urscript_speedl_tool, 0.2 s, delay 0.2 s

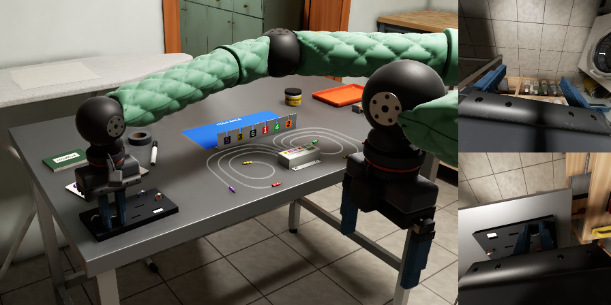R -226 514 757, 0 100 -1, -80 0 -60, 19. L 195 379 487, 0 100 0, 41 0 -91, 110. Camera 546, 0 44 90, 100 0 0

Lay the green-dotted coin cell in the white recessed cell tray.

speedl(in_tool([-0.135, -0.023, -0.088, -0.21, 0.63, 0.36]), a=5) # right
rq_move(218) # right
speedl(in_tool([0.000, 0.000, 0.000, 0.00, 0.00, 0.00]), a=5) # left
rq_move(0) # left
